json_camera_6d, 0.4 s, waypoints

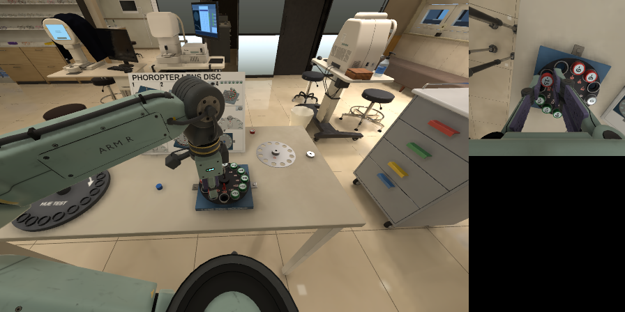R -62 87 430, -1 72 69, -30 -66 69, 22. Base. Camera 435, 0 -72 -69
{"arm": {"position": [-0.062, 0.087, 0.430], "rotation": [-0.955, 0.200, -0.218, -0.296, -0.660, 0.690], "gripper": 0.022}, "base": [0.000, 0.000, 0.000]}

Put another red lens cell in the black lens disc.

{"arm": {"position": [-0.062, 0.095, 0.437], "rotation": [-0.955, 0.205, -0.214, -0.296, -0.659, 0.691], "gripper": 0.012}, "base": [0.000, 0.000, 0.000]}
